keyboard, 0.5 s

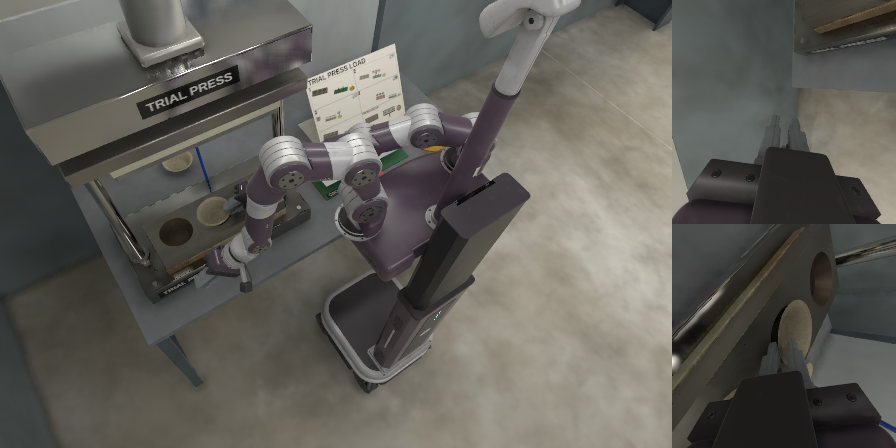R -255 1237 797, -74 67 -6, -67 -74 -6, 15. L -279 1142 499, -67 70 -23, 66 71 24, 15. Base. Camera 2209, 6 85 52, 100 -7 0

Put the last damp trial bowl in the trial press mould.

R> d51 r25 w3
